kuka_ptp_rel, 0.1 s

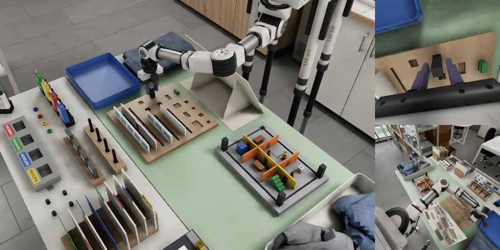R joints -6 90 101 94 -90 -79 15, 646 -353 59, 0 0 -100, -97 24 0, 37. Torso joints 675. Base. Camera 1533 595 1138, -54 -44 -71, -64 77 0

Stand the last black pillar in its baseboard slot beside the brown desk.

PTP_REL {A1 -0.09, A2 -0.07, A3 -0.04, A4 0.00, A5 -0.03, A6 0.06, A7 -0.04}
GRIP(0.2)
